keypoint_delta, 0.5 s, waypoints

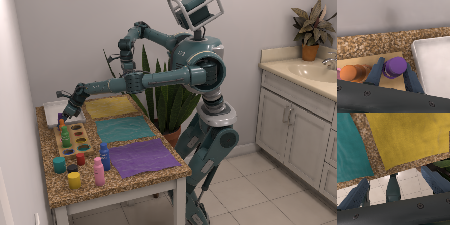R -228 625 1810, 0 100 0, -29 0 96, 110. L -525 732 1541, -61 79 -2, -2 1 100, 39. Base. Camera 785, 0 40 91, 100 1 0

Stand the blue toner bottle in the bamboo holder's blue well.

L550439492497497499498498499 B500500500
